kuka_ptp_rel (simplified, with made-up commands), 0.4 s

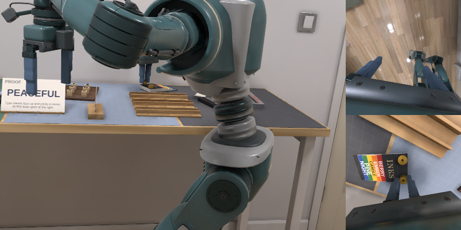R joints 63 72 -70 69 -95 82 -163, 447 -561 862, 0 0 -100, 37 93 0, 20. L joints 57 97 -37 133 -74 102 -140, 276 366 1044, 0 0 -100, 0 -100 0, 110. Torso joints 383. Base. Camera -255 1132 1264, 30 -91 -29, -94 -34 8

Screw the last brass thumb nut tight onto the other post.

R: PTP_REL {A1 -0.46, A2 -0.24, A3 -0.12, A4 -0.48, A5 0.06, A6 -0.59, A7 -0.25}
R: GRIP(0.3)
L: PTP_REL {A1 0.00, A2 -0.26, A3 0.10, A4 -0.03, A5 -0.05, A6 0.21, A7 0.19}
